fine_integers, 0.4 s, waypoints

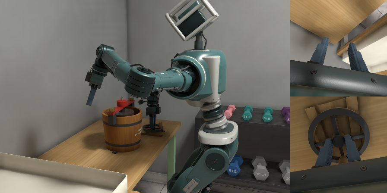R 323 -203 48, 0 1 -100, 0 -100 -1, 27. L 407 361 328, 33 12 -94, -41 91 -3, 42. Base. Camera -225 1428 634, 33 -91 -23, -94 -34 -1
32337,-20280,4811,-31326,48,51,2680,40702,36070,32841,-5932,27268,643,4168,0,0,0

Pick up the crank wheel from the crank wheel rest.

30211,-17794,20816,-31311,-473,115,0,40646,36058,32873,-5931,27264,638,4167,2,-1,0
